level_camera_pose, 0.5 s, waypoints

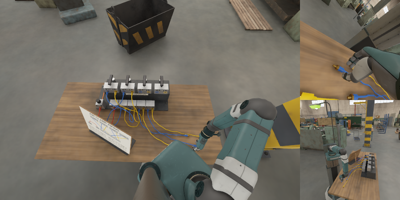R 362 950 86, -9 100 3, -47 -1 -88, 28, tips 15 25 124, 21 68 125, 4 68 125. Base. Head 51 63. Camera 1811, 0 89 45, 100 0 0
R591738271491600503453499412028t500500500i500500500m500500500 B500500500 E500500

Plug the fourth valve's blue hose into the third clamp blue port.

R592745272491600504452499412028t500501500i499499500
